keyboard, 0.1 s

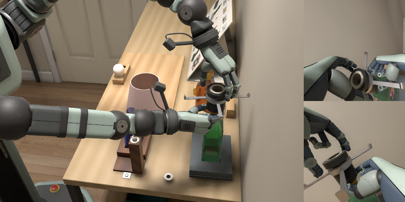R 135 558 623, 66 20 73, 74 1 -67, 14, tips 13 21 104, 13 58 105, 5 38 53, -8 36 47. L 136 491 625, -1 100 -1, -70 0 71, 68, tips 13 2 104, 20 -78 105, 5 -78 105, -9 -34 51. Base. Camera 1545, -3 64 77, 100 5 0

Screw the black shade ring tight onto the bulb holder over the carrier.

R> x14 L> q12 thumb 0 -1 0 ring 0 0 1
